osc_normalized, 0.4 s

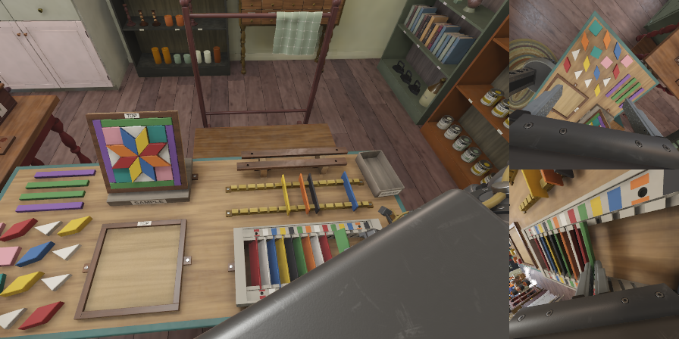R 219 -382 70, 25 52 -82, -30 -76 -57, 5. L 639 516 431, -2 -1 -100, 99 11 -2, 110. Camera 141 5 803, 52 -30 -80, -46 -89 3

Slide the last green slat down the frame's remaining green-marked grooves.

[0.055, 0.106, -0.167, 0.009, 0.016, 0.018, 1.00, 0.000, 0.002, 0.000, 0.000, 0.000, 0.000, -1.00]
